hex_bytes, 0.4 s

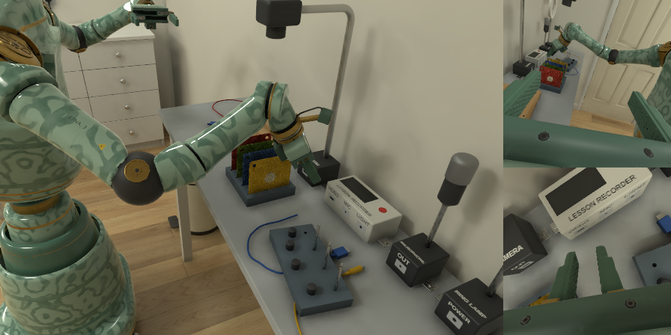R 159 447 656, 53 85 5, 7 1 -100, 24. L -284 229 1144, 44 7 -90, -89 -7 -44, 110. Base. Camera 558, 2 55 83, 100 -4 0

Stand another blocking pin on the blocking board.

71ECB16FE70177C993C86800800800800800800000800800800
